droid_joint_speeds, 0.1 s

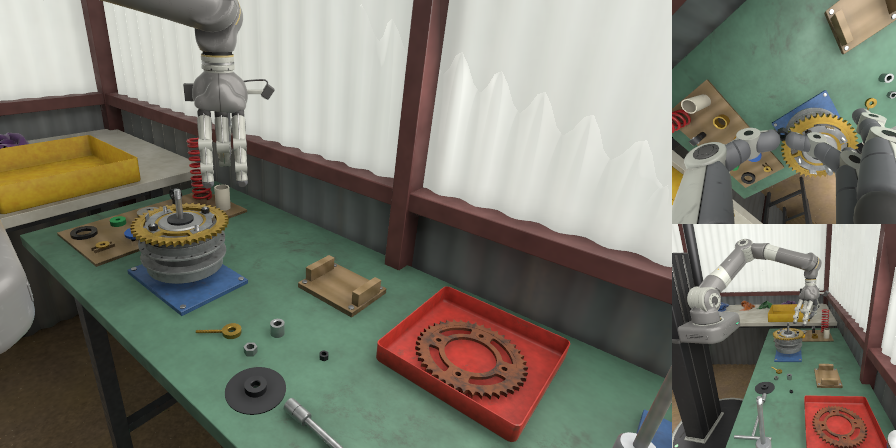R joints -76 55 -82 103 30 91 73, 551 203 958, 0 0 -100, -49 -87 0, 6, tips 0 -17 159, 30 97 175, 0 12 160, -30 97 175. Torso joints 705. Base. Camera 140 -581 1243, 61 66 -44, 75 -66 5

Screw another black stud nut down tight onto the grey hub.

[-0.67, 0.11, -0.59, 0.48, -0.06, 0.33, 1.03, 1.00, 0.000, 0.000, 0.000, 0.000, 0.000, 0.000, 0.000, 0.000, 0.000, 0.000, 0.000, 0.000, 0.000, 0.000, 0.000, 0.00]
